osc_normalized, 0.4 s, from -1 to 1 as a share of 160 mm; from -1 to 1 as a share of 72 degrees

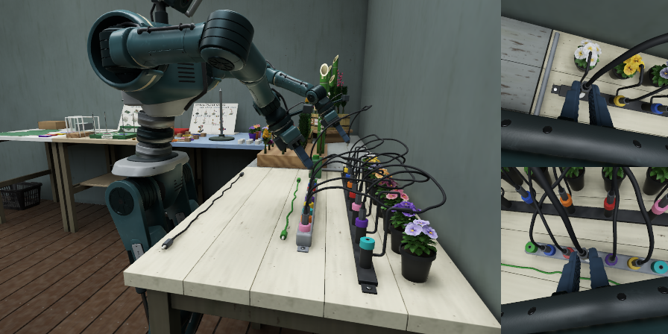R 474 -13 136, 54 21 -81, 35 -94 -1, 14. L 598 365 161, 59 0 -81, 1 -100 1, 14. Base. Camera 527 -896 322, -24 95 -22, 97 24 0

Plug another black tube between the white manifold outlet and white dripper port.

[0.028, 0.000, -0.225, 0.002, -0.001, -0.002, 1.00, 0.014, -0.003, -0.253, 0.000, 0.000, 0.000, 0.99, 0.000, 0.000, 0.000]
